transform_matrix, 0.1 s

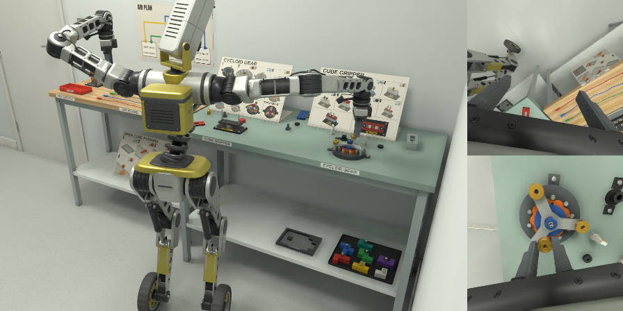R 229 -712 106, 0 0 -100, 100 7 0, 23. L 285 425 317, 0 0 -100, 91 41 0, 110. Base. Camera -1472 -601 778, 88 22 -43, 24 -97 0
right matrix: -0.066 0.998 0.002 0.229 0.998 0.066 0.002 -0.712 0.002 0.002 -1.000 0.106; gripper: 0.023
left matrix: -0.414 0.910 0.001 0.285 0.910 0.414 0.001 0.425 0.001 0.001 -1.000 0.317; gripper: 0.110
base: 0.000 0.000 0.000

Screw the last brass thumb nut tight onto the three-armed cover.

right matrix: -0.187 0.982 0.003 0.206 0.982 0.187 -0.006 -0.730 -0.007 0.002 -1.000 0.104; gripper: 0.000
left matrix: -0.414 0.910 0.001 0.285 0.910 0.414 0.002 0.425 0.001 0.002 -1.000 0.317
